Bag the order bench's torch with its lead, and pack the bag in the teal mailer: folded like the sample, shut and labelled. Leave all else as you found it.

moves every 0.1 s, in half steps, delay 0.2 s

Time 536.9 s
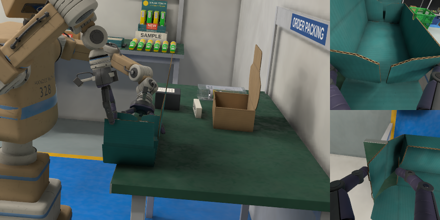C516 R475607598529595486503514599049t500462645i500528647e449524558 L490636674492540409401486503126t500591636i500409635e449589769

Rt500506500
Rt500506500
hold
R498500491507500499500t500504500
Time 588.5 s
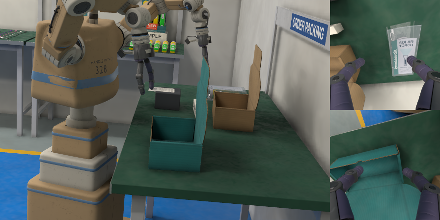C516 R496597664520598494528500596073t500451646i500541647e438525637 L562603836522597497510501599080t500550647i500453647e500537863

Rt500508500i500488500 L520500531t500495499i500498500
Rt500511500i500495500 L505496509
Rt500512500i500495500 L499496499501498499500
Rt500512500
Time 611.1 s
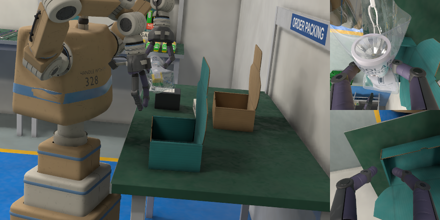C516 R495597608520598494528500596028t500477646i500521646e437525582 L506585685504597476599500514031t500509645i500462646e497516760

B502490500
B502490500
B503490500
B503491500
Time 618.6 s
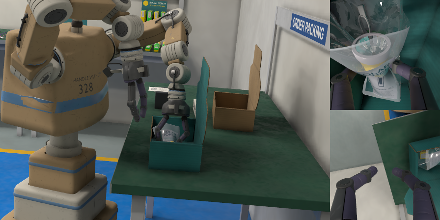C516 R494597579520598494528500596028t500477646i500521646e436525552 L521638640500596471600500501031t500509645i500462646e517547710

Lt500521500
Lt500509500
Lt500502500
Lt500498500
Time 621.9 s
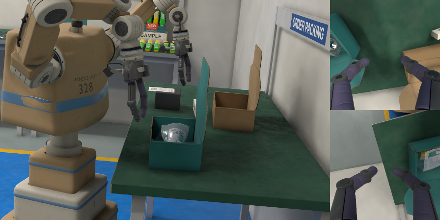C516 R494597579520598494528500596028t500477646i500521646e436525552 L531597709520598494529500596060t500539646i500462646e498525764

hold
L499498499
hold
hold
L497498500
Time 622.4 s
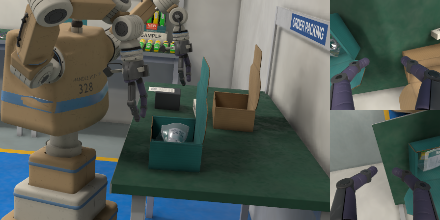C516 R494597579520598494528500596028t500477646i500521646e436525552 L531597709520598494529500596060t500539646i500462646e499525764

hold
B500499501
B496494507
B488485518
B481474530
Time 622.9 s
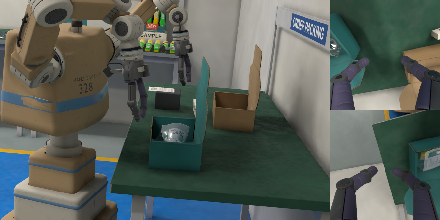C516 R495597579520598494528500596028t500477646i500521646e436525552 L531597709520598494528500596060t500539646i500462646e499525764

B475464541
B470457549
B468454553
B469455552
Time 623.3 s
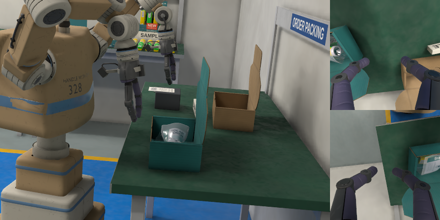C516 R491597577521598496518500598028t500477646i500521646e435525545 L514597709521598496519500598060t500539646i500462646e480525761

B471458548
B475464541
B480472532
B488483519
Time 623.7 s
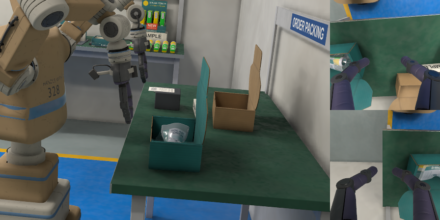C516 R487597573521598499503500600028t500477646i500521646e437525534 L490597707521598499504500600060t500539646i500462646e448525754

hold
hold
hold
hold
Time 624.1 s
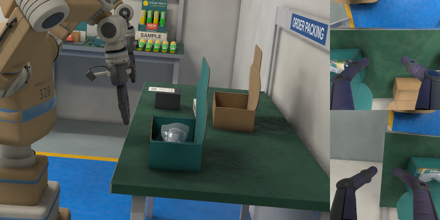C516 R486598571521598500498500600028t500477646i500521646e439525529 L482597705521598500499500600060t500539646i500462646e435525749

hold
hold
hold
R508488506503488492500t500501499i500499500 L506500489497514494500t500498500i500502500
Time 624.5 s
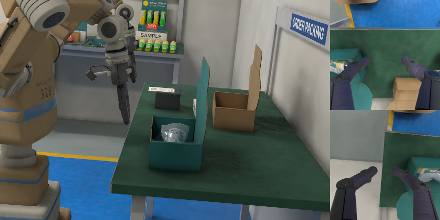C516 R486597572521598500499500600028t500477646i500521646e438525528 L482597706521598500499500600060t500539646i500462646e435525749

R519478509509476483500 L514502477493530490500t500488500i500512500
R529470514514464474500t500501500 L520504465489544485500
R536466516517456468500 L524506459489552483500t500488500i500512500
R540462517518454467500 L527508456488556481500t500499500i500501500
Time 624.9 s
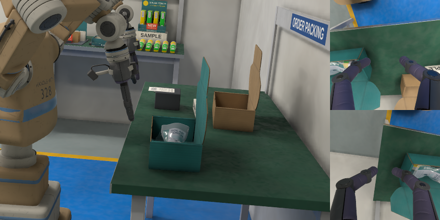C516 R489595573528596508486496599026t500478646i500521646e437526526 L485598702525597494514503599049t500533646i500467647e435526750

R540462517518454467500 L529508455487558480500t500493499i500510498
R542462519517452465500 L530508456487558480500t500496500i500504500e512532522
R542462519516454467500 L529508457488556481500e512528516
R543462520517452465500 L529510455485556481500t500496499i500506499
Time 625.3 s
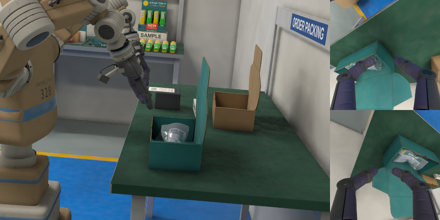C516 R499587578543584532452491587026t500478646i500521646e433534515 L491600692531591474554506584032t500524646i500476646e438533755

R544464522516452467500 L527516453485556481500t500488496i500518494
R551464526510452466500e518518499 L528526447485556481500t500497499i500505499
R559462532506452465500e533504516 L527540437484556485500t500503502i500496502
R566464540500454465500e551492535 L520554433484548488500t500507503
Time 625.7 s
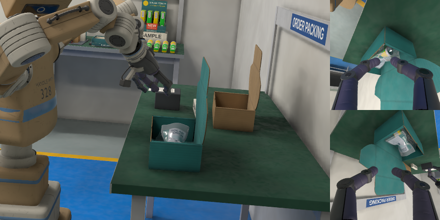C516 R509579583546568558423498563026t500478646i500521646e432543510 L498603681527583452584503554012t500516644i500487643e442539757

R574464548493452463500 L514564430483540491500
R577464551489454464500 L508562441487528495500
R577466554489456464500 L502552455493516498500
R574470557489456464500 L497544464
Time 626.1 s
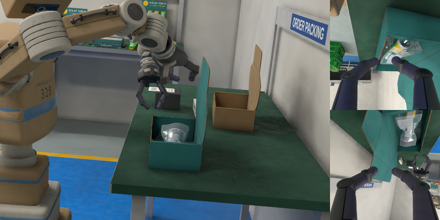C516 R524571592538559571408521532026t500478646i500521646e442541517 L503615666515576436597500523024t500521646i500480647e453549753

R564480555490462468500 L496538472
R540496553491476478500 L495532477
R517514545496492490500 L498522483
R501524537 L498510491
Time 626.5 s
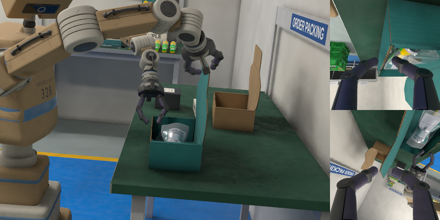C516 R539567604528557577410543501026t500478646i500520646e457538536 L503625659512575434598500518025t500521646i500480647e459555748

R496526534
R497522530 L497498500
R498516524
R495508513
